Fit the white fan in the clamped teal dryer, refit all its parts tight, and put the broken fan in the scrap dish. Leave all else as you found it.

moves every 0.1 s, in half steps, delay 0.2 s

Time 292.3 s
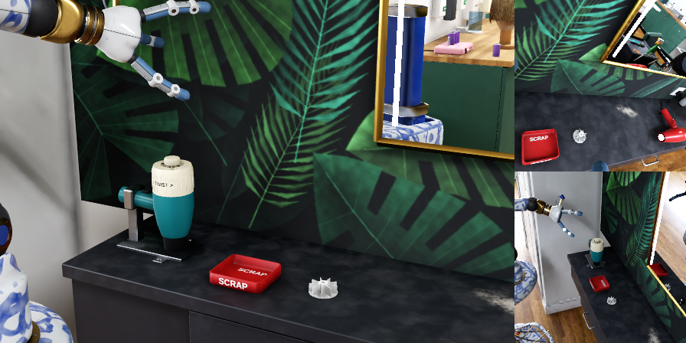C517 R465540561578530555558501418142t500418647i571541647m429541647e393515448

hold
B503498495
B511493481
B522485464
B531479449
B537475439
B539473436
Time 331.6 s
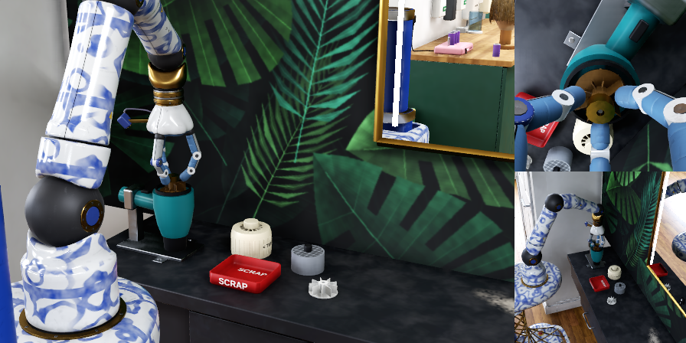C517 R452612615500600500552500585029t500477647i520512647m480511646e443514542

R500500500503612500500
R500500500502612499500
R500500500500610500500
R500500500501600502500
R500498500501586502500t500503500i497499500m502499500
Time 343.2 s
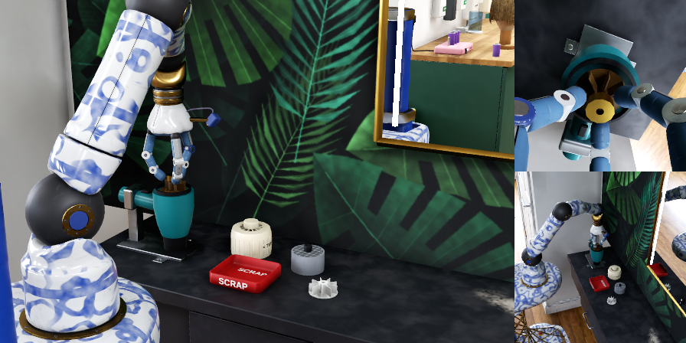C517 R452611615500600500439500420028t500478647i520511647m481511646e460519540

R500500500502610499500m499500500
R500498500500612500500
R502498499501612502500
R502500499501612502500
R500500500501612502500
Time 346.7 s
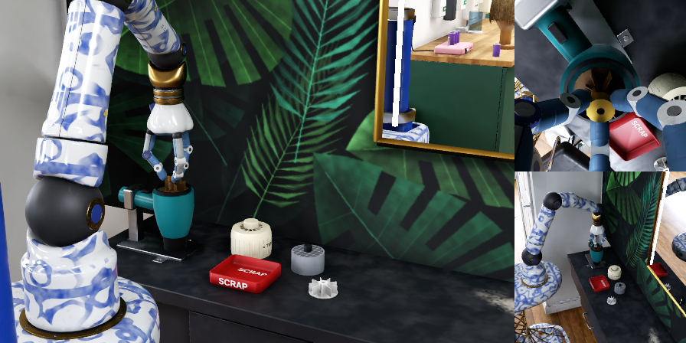C517 R452611615500600500600500506019t500483646i515510646m484509646e439514542

R499498498498394501500m514494493
R499498498497394500500
R500498500499396498500e520502496
R500498500499396498500
R500498500499394498500
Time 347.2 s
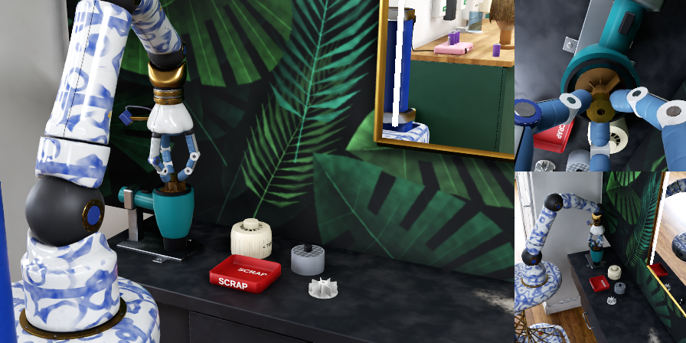C517 R452611615500600500559500581018t500483646i515510646m484509646e442514542

R499498498499394498500
R499498498498394501500
R500500500497396500500
R500498500499396498500
R499498498500394500500
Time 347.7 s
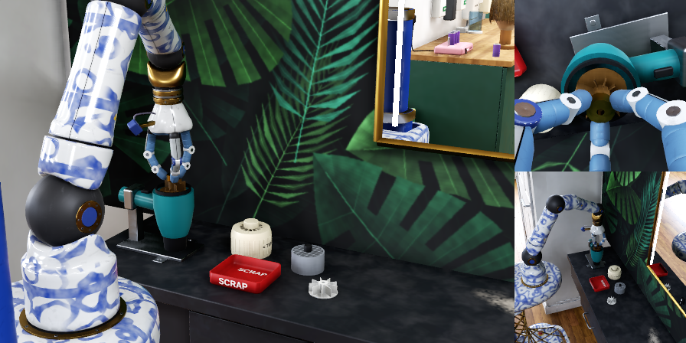C517 R452611615500600500466500594018t500483646i515510646m484509646e447515541

R499500498498394501500
R499498498499396498500e526508497
R499498498499396498500
R499498498499394498500
R497496500499394498500
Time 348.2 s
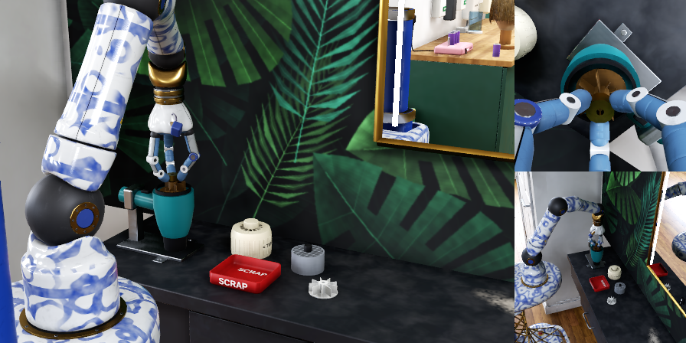C517 R452611615500600500401500515018t500483647i514509646m484508646e453516540

R499496498498398501500
R500496500498412501500m514495494
R500498500500430500500
R499498498500460500500
hold
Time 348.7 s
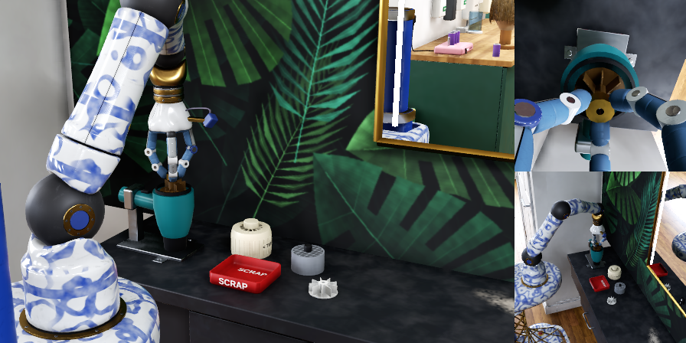C517 R452610615500600500429500430018t500483647i515509646m485509646e459518539

R500500500
Rt499510495i489493494m511496494
Rt499508496i491494495m509497496
R499494498
R499488498i490494495
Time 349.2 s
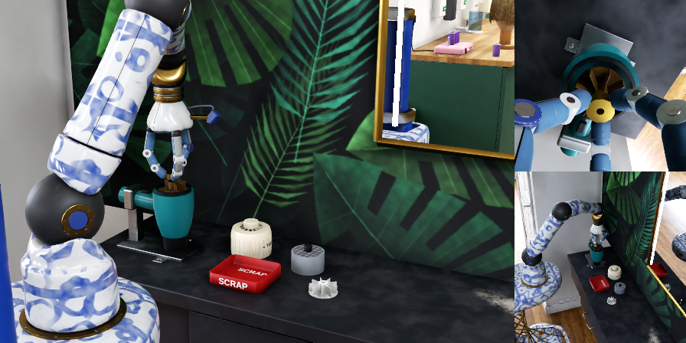C517 R452610615500600500442500418018t500483647i515509646m485509646e460519539

R499480498
R500476497
R503478487500506500500
R506484472500514500500
R506500451500518500500
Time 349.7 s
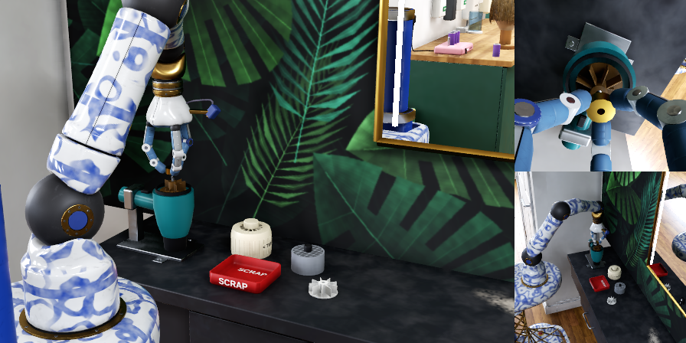C517 R452606615500600500442500419019t500483646i516509646m485510646e459518538

R509520436500518500500
R512542426500516500500
R514560422500516500500i489494495m509495496
R513574425498516501500t499510496i487493494m510494495
R510582433498516501500i486492493m512493494
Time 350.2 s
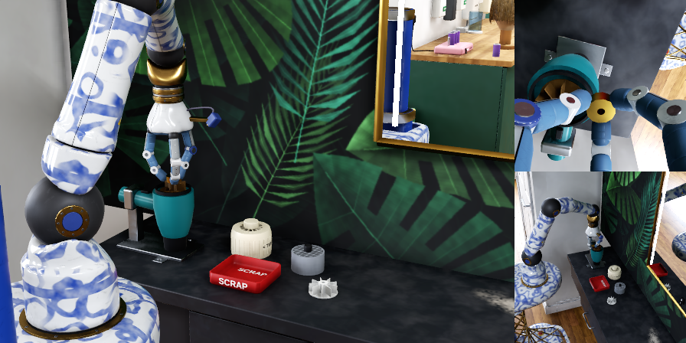C517 R454609602500600501431500428019t500483646i516509646m485510646e452512527

R508592447499516498500t499511495i485492492m513493493
R506596457499518498500
R504588471500518500500t499511495
R503578482500516500500t499511495i486491492m513494493
R501562492500516500500
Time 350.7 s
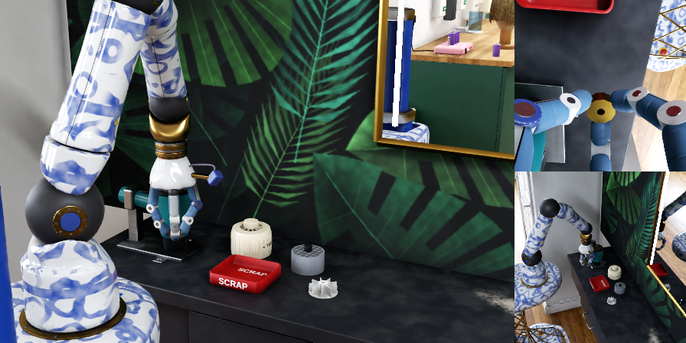C517 R457632585500600500420500440018t500483646i515510646m485509646e455512527

R500548497502516499500
R502532499502510499500
R500520500
R500514500t499509496i488493494m511495495
R500510500t499507497i490494495m509496496
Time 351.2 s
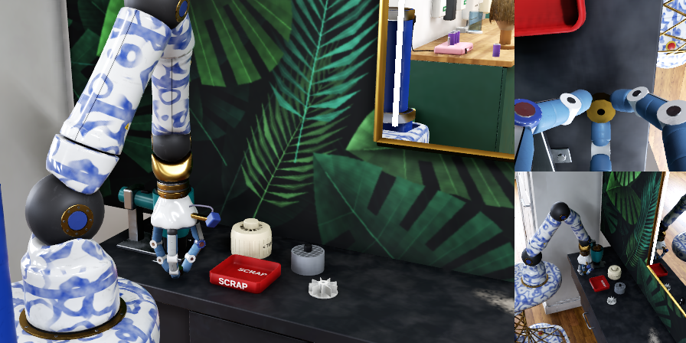C517 R457648582500600500413500451018t500483646i515509646m485509646e461518537

Rt499507497
Rt499509497i489493495
Rt499510496i488492494m511495495
Rt499511495i486492493m513494494
Rt499508496i490494495m510495495
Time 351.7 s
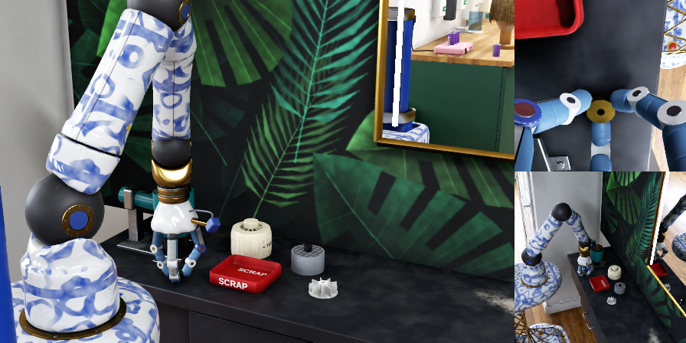C517 R457650582500600500413500451019t500483646i515509646m485509646e461519538

R500502500t500503499i496498499m503498499
Rt500499500i501500500m499500500
R500500500t500498500i501501500m499501500
Rt500498500i502501500m498501500
Rt500498500i502501500m498502500
Rt500496500i504502500m497502500
Rt500496500i504502500m497502500
Rt500496500i504502500m497502500
Rm497502500
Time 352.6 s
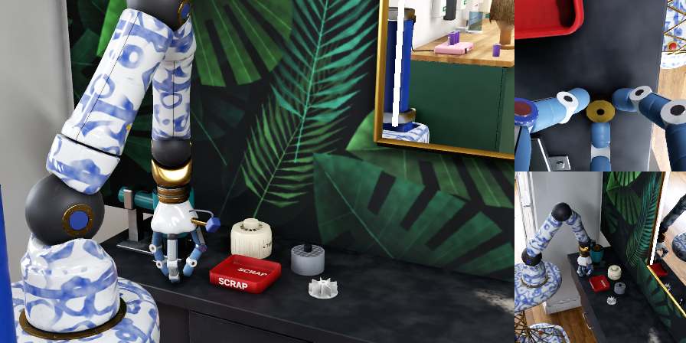C517 R457650582500600500413500451024t500480646i517511646m482511646e461519538

R500498500
R500494500i502500501m500500501
R500490500t500503499i498498499m503498499
R500486500t500505498i495497498m506496498
R500480500t500500499i499499499m501499499
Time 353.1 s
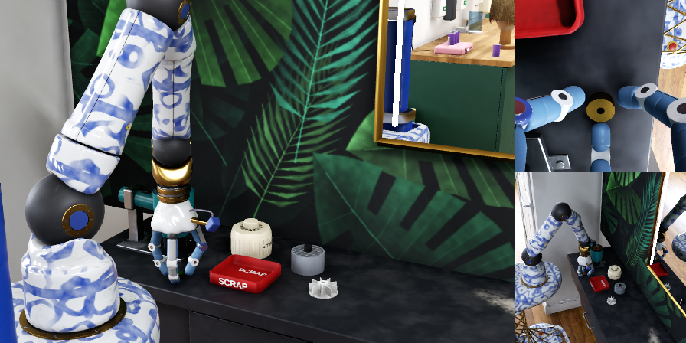C517 R457650582500600500413500451032t500476646i521513646m479513646e461518538

R500472500500498500500t500489501i509505501m491505501
R500460503t500481502i516509502m483510502
R499446506500498500500t500483501i515509501m484509501
R498428510
R497416515498498501500i505503500
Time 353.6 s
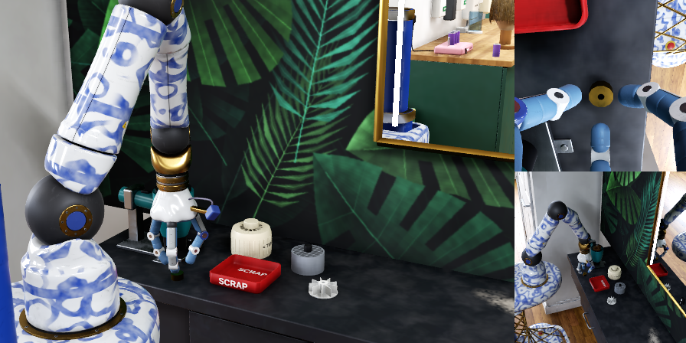C517 R457643582500600500413500451042t500470646i525515646m475515646e458515533

R496408527m498501500
R495406538498498501500
R492412553500496500500
R490422567
R491436577
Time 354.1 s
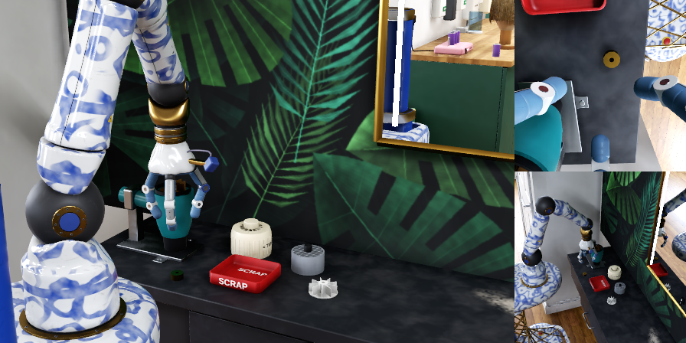C517 R456620588500600500414500449065t500459646i535520646m465520646e448510523

R490452580
R489472576500498500500
R489488566
R492500548500498500500
R495506532
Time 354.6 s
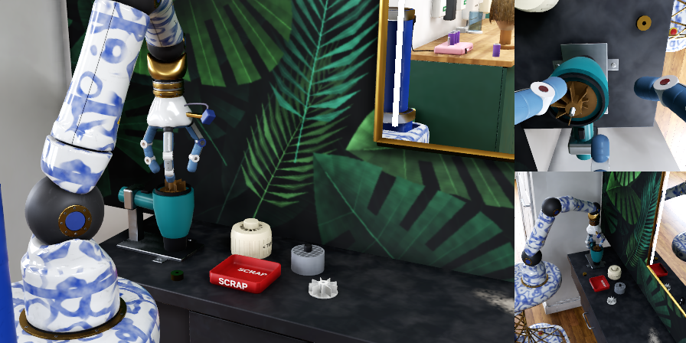C517 R453606606500600500415500448065t500459646i535521647m465520646e453513532

R498506517
hold
hold
hold
hold
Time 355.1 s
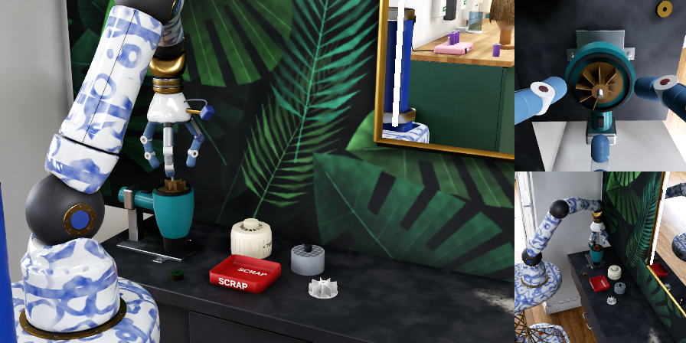C517 R452606615500600499416500446065t500459646i535521647m465520646e457517538

R498514501
R498528501
R500532500
R500530500t500503500i498499500m502499500
R499526498t500505500i496497500m504498500
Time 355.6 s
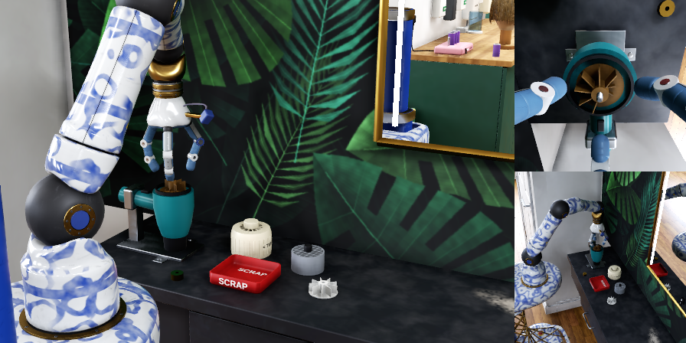C517 R452609615500600500416500446065t500459646i535521647m465520646e457517539

R500518500
R500510500t500505500i496497500m504498500
Rt500505500i496498500m504498500
Rt500505500i496498500m500499500
Rt500499500i496498500m499500500
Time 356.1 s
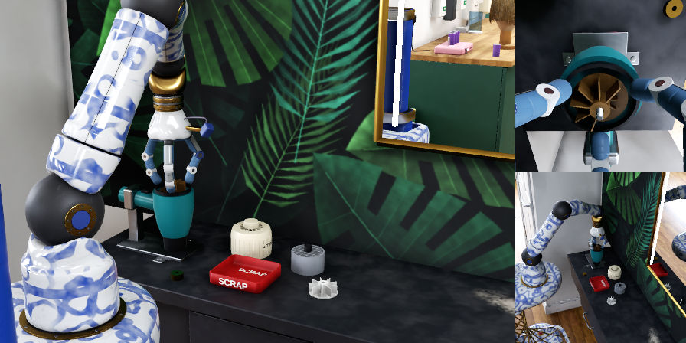C517 R452615615500600500416500446056t500464646i532518646m468519646e458519541

Rt500501500i499500500m501499500
Rt500505498i495497498m507496498
R500498500t500511497i490494497m513493497
R500492500t500513496i487492495m516491495
R500482500
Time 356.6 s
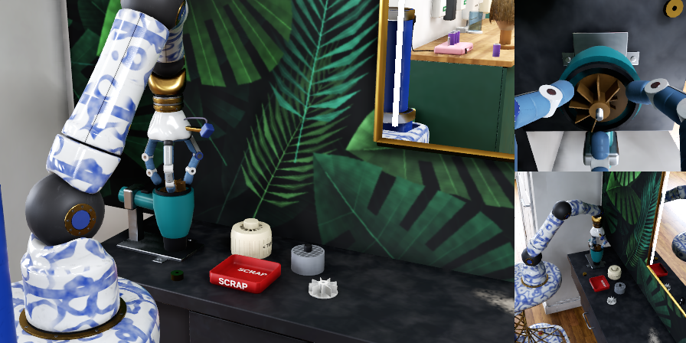C517 R452615615500600500416500446052t500466647i528516646m468518647e458519541

R499468498t500512496i487492495
R499460498m511494496
R500454500
R502450499e497492484
R513456487500506500500
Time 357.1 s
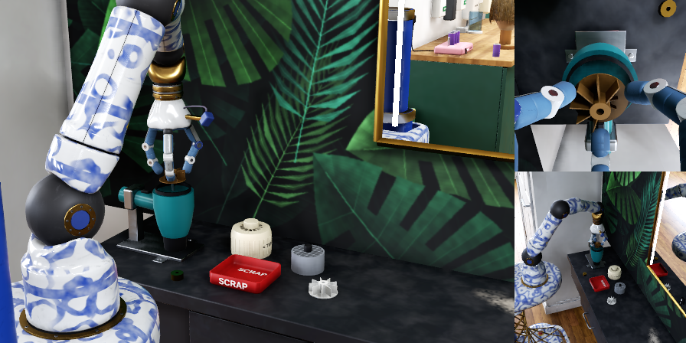C517 R452608615500600500416500446048t500468646i528516646m472516646e457517539

R530472473500512500500
R547500459500516500500
R558526450500516500500i487491495m510493496
R564544445498516501500
R565554444498518501500
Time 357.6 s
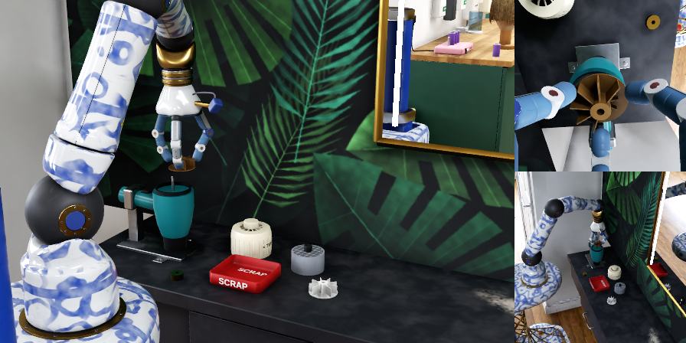C517 R459602609500600500411500454047t500468646i528516646m473517646e455514532

R564558445500518500500
R562560447499516498500
R558562448499516498500
R558566450500516500500
R553564454500516500500
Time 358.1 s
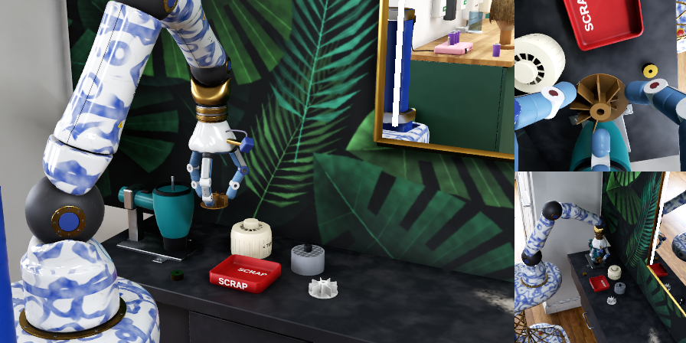C517 R476617595499600500405499469047t500468646i528516646m472516646e458513526

R547560459500516497500
R538554467500516497500i488490496m510492497
R528546474500516500500
R519536482500518500500
R510526490499516498500
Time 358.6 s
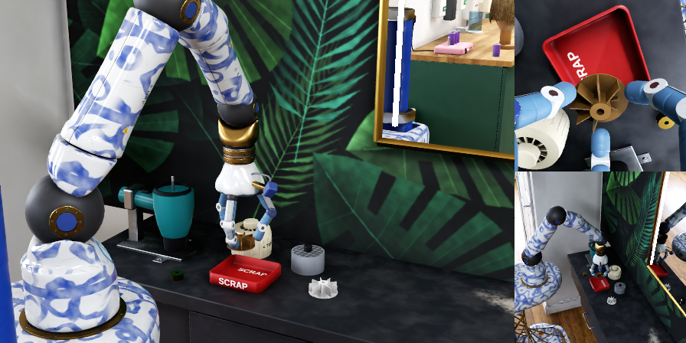C517 R488633584500600500401500484048t500468646i528516646m472516646e466517526

R505512496499510498500
R502502499
hold
hold
R501516507
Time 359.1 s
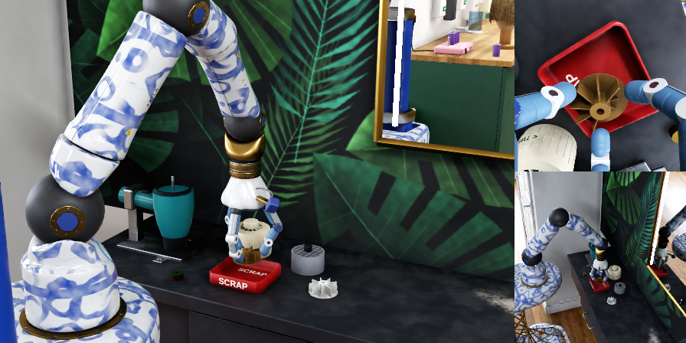C517 R491638582500600499400500493048t500468646i528516646m472516646e469519527

R500530513i488489495
R499534511
R500530503502500499500
R500526500
R500520500
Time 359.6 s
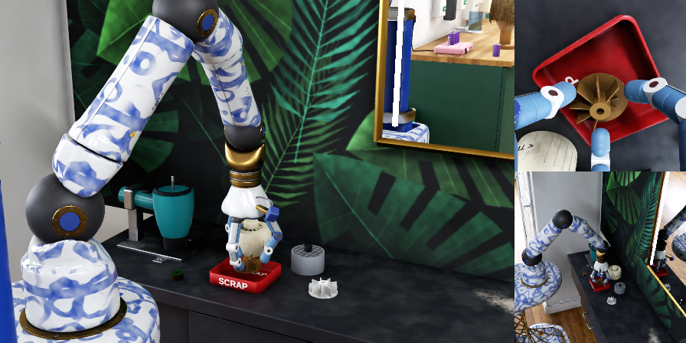C517 R491644584500600499400500493047t500468646i529515646m473516646e472522530

R500514500
R500508500
hold
hold
Rt500506499i493495498m505496499
R500500500t500499500i499500500m501500500
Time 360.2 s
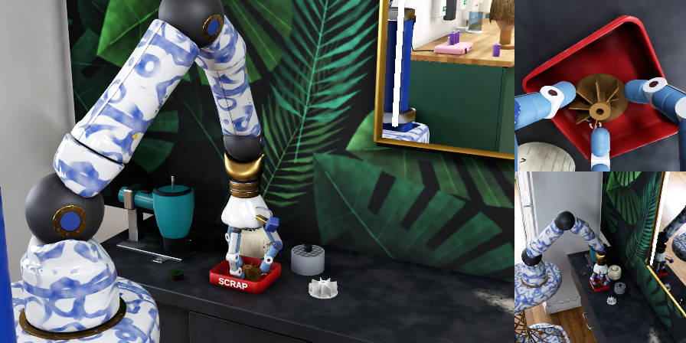C517 R491647584500600500400500493049t500467647i529515646m472516646e474524533

Ri501500500m499500500
Rt500499500i501501500m498501500
Rt500499500i502501500m498501500
Rt500498500i502501500m498501500
Rt500498500i502501500
Ri502501500m498501500
R500496500t500499500i501502500m498501500
R500492500t500499500
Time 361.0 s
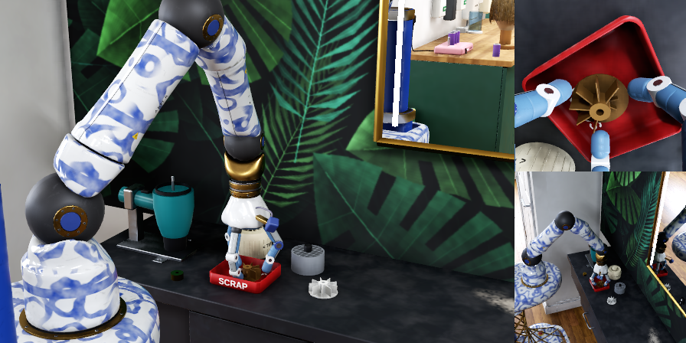C517 R491648584500600500400500493055t500464646i532517646m470518646e474524533

R500486500
R500482500500498500500t500497500i502502500m497501500
R507478497t500496500i503502500m496502500
R519476492500498500500m497502500
R534476485500498500500
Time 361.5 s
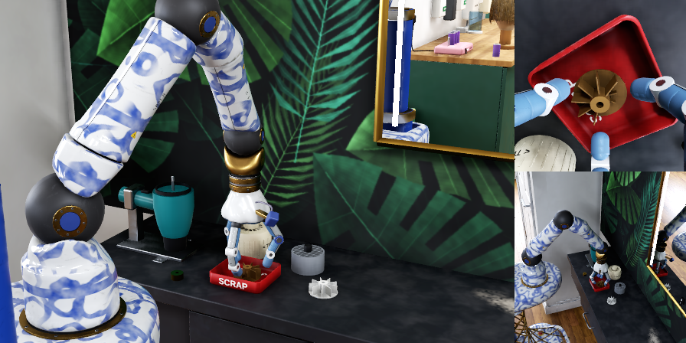C517 R491644584500600500400500492060t500462647i533519646m467519646e473522531

R551478477498496501500
R570482469
R583488466500498500500
R589492464500498500500
R585496462500496500500
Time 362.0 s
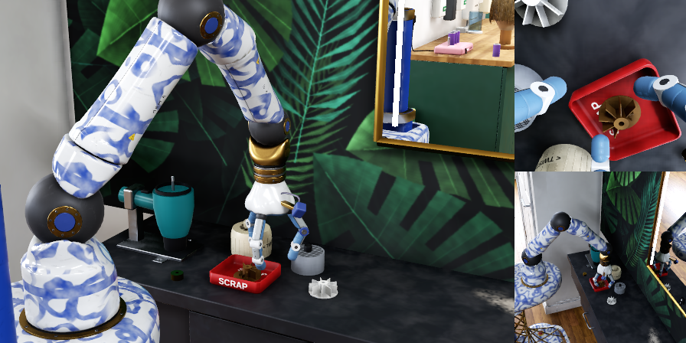C517 R504639578500600500401500490065t500459646i535520646m465520646e475522525

R574502468
R559504475499498498500
R543506483499498498500
R528508487
R515506493499498498500
